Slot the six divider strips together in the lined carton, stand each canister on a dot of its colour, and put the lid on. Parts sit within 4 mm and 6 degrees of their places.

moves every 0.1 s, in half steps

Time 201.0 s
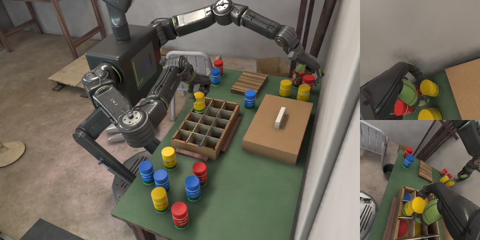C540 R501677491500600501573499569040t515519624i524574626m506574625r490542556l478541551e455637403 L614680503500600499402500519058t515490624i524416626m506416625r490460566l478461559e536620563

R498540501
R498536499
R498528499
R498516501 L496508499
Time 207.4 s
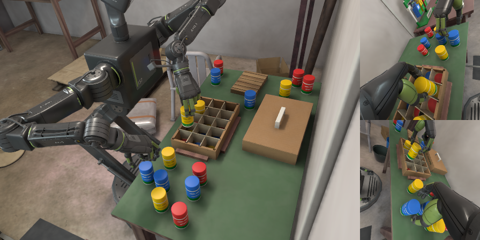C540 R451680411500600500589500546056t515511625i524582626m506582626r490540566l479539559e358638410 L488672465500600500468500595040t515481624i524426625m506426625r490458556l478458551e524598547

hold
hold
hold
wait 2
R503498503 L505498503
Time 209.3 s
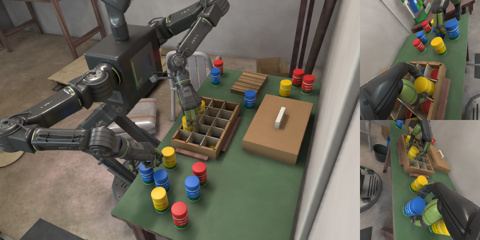C540 R452688412500600501589500546059t515510625i524584626m506584626r490540566l479539559e358638410 L488685465501600499468501595040t515481624i524426625m506425626r490457556l478458551e526605542

L501510504
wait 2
L501500502
hold
Rt500504500i500495500m500495500 Lt501487498i499507499m500506499
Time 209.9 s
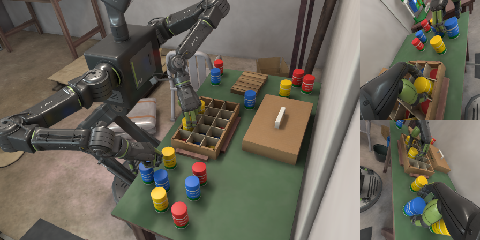C540 R452688412500600501589500546059t515510625i524584626m506584626r490540566l479539559e358638410 L488687465501600499468501595040t515481624i524426625m506425626r490457556l478458551e526606542

Lt500496500i500502500m500502500
Rt500505500m500495500 Lt500501500i500499500m500499500
Rt500504500i500495500m500494500 Lt500503500i500497500m500497500
Rt500504500i500495500m500494500 Lt500505500i500495500m500495500
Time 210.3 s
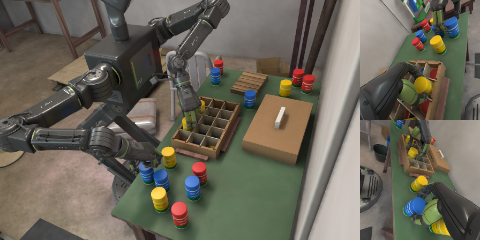C540 R452688412500600501589500546049t515514625i524578626m506578626r490540566l479539559e358638410 L488687465501600499468501595044t515483624i524424625m506424626r490457556l478458551e526606542

Rt500504500i500494500m500494500 L501500502t500507500i500493500m500493500r500500503l500502504
Rt500504500i500494500m500494500 Lt500505500i500495500m500495500r500501504l500501503
Rt500499500i500494500m500499500 Lt500502500r500502507l501502506
Rt500506499i499497499m500497498 Lm500500499r500501504
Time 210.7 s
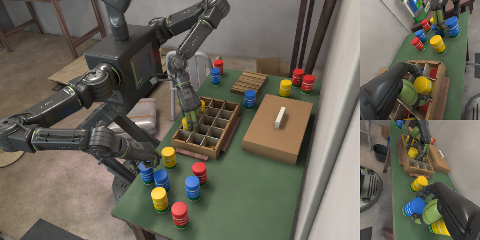C540 R452688412500600501589500546043t515515625i524573626m506573626r490540566l479539559e358638410 L488687465501600499468501595056t515488624i524418625m506418626r490459560l478460555e526606542

Rt501514498i499495499m500495498r500501498l500501498 Lr500499503l500500503
R501496502t502521496i499494498m500492497r500500497l501500497 L501496502r500500502l500500502
R501486502i499492499 L501488502r500500502
R501472502i499490498m500490498r500500497l501500497 L503476503
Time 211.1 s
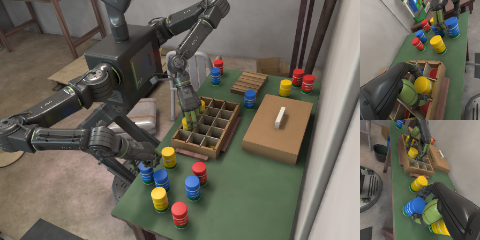C540 R452687412500600501589500546040t515518624i524573626m506573625r491540563l479539557e358638410 L488686465501600499468501595055t515488624i524418625m506418625r490459564l478461558e526605542

R501454502t501518497r500500497 L519472509500496500500r500500501l501500501
R502440506l500500498 L538474518500490500500r500501501
R509428518r499500497l500500498 L560480527500482500500
R521424536500502500500 L579486536500478500500r500501501e510492557
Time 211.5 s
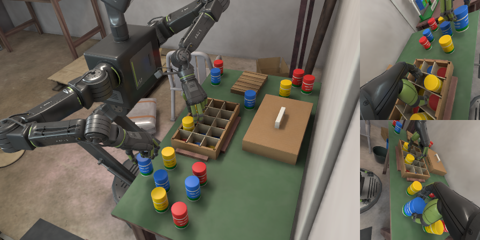C540 R452678412500600501589500546040t516517624i524572626m507572626r491540560l479539555e359638409 L494681467502600499463501593055t515488624i524418625m506418625r490459565l479461559e527602550

R538434560r500501497l500501498 L591490541500476500500e510496566
R550450579500504500500 L595490541500474500500e510502566
R555466590 L599492542500472500500e509508562
R556476592500504500500t500519496r499501499l500501499 L599494542500472500500e506506557
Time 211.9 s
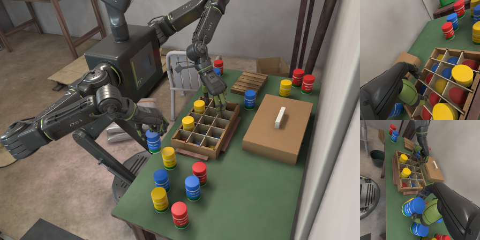C540 R462664429500600500590500544040t516517624i524572626m507572626r491541557l479540552e372638400 L517679477501600499443501582055t515488624i524418625m506418625r490460566l479461559e529603564

R558482594500504500500 L599494542500472500500e503506553
R557488596502504499500 L598494543500472500500e501508548
R557492598502506499500r500501499l500501499 L598496545500472500500e502510543
R557494596 L598494545500472500500e502510537
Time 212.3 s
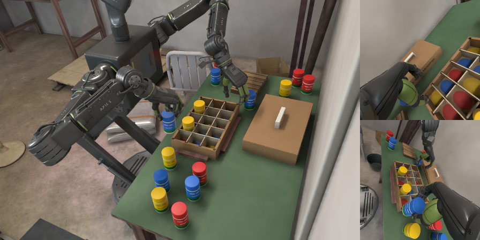C540 R475662449500600500591500541040t515517624i524572626m507572626r490541557l478541552e399636391 L539678486500600500427501568055t515488624i524418625m506418625r490460566l479461559e530605576

R557496598500504500500e647472497 L600494544500472500500e502512530
R557496598500504500500e649468513 L598496543500474500500e501512525
R555496599500504500500e646470531 L596496543499474498500e503514518
R555498597501504498500e637472544 L596496543499472498500e503512512
